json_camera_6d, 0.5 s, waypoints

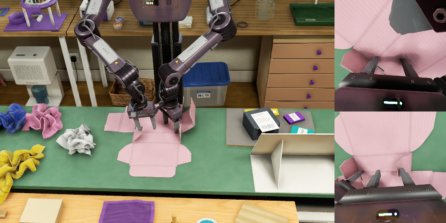R -88 66 1696, 20 75 63, -98 10 19, 56. L 18 65 1755, 5 76 65, -58 -50 64, 68. Base. Camera 1203, -5 -76 -65
{"right": {"position": [-0.088, 0.066, 1.696], "rotation": [-0.075, 0.651, -0.756, -0.977, 0.102, 0.185], "gripper": 0.056}, "left": {"position": [0.018, 0.065, 1.755], "rotation": [-0.811, 0.409, -0.419, -0.583, -0.504, 0.637], "gripper": 0.068}, "base": [0.000, 0.000, 0.000]}

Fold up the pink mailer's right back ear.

{"right": {"position": [-0.079, 0.090, 1.714], "rotation": [-0.076, 0.653, -0.753, -0.972, 0.120, 0.202], "gripper": 0.056}, "left": {"position": [0.020, 0.075, 1.763], "rotation": [-0.808, 0.413, -0.421, -0.587, -0.502, 0.635], "gripper": 0.068}, "base": [0.000, 0.000, 0.000]}
